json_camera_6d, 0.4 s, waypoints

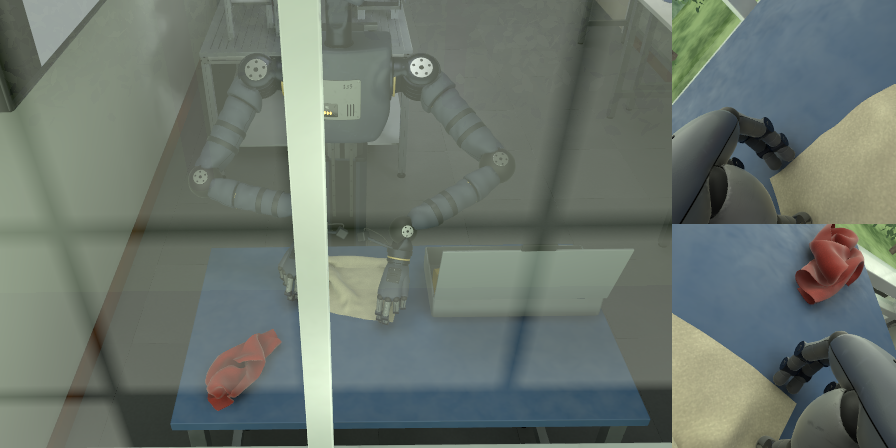R -94 181 1848, 3 78 62, -45 57 -69, 46, tips 15 16 124, 24 77 125, 6 77 125, -10 40 66, -22 39 59. L 132 228 1779, 2 78 63, 28 -61 74, 46, tips 15 -16 125, 24 -77 125, 6 -77 125, -10 -40 66, -22 -39 59. Base. Camera 1272, -2 -80 -60
{"right": {"position": [-0.094, 0.181, 1.848], "rotation": [0.891, 0.261, -0.371, -0.452, 0.566, -0.689], "gripper": 0.046, "thumb": [0.015, 0.016, 0.124], "index": [0.024, 0.077, 0.125], "middle": [0.006, 0.077, 0.125], "ring": [-0.010, 0.040, 0.066], "little": [-0.022, 0.039, 0.059]}, "left": {"position": [0.132, 0.228, 1.779], "rotation": [-0.959, -0.160, 0.233, 0.281, -0.605, 0.745], "gripper": 0.046, "thumb": [0.015, -0.016, 0.125], "index": [0.024, -0.077, 0.125], "middle": [0.006, -0.077, 0.125], "ring": [-0.010, -0.040, 0.066], "little": [-0.022, -0.039, 0.059]}, "base": [0.000, 0.000, 0.000]}

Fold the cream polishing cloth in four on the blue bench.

{"right": {"position": [-0.095, 0.183, 1.850], "rotation": [0.891, 0.262, -0.370, -0.453, 0.567, -0.688], "gripper": 0.039, "thumb": [0.015, 0.020, 0.124], "index": [0.024, 0.073, 0.126], "middle": [0.006, 0.073, 0.125], "ring": [-0.010, 0.040, 0.066], "little": [-0.021, 0.040, 0.059]}, "left": {"position": [0.132, 0.230, 1.780], "rotation": [-0.959, -0.161, 0.232, 0.282, -0.608, 0.742], "gripper": 0.039, "thumb": [0.015, -0.021, 0.125], "index": [0.024, -0.073, 0.126], "middle": [0.006, -0.074, 0.126], "ring": [-0.010, -0.040, 0.066], "little": [-0.021, -0.039, 0.059]}, "base": [0.000, 0.000, 0.000]}
